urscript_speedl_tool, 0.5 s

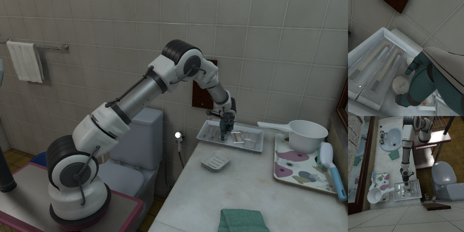R 257 616 1000, 0 100 0, 38 0 92, 33, tips 15 13 124, 15 80 125, 6 44 74, -10 40 66. Camera 1439, 0 45 89, 100 0 0

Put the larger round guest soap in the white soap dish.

speedl(in_tool([0.000, -0.002, -0.004, 0.00, 0.00, 0.00]), a=5)
rq_move(166)
set_thumb([0.000, 0.000, 0.000])
set_index([0.000, 0.000, 0.000])
set_middle([0.000, 0.000, 0.000])
set_ring([0.000, 0.000, 0.000])
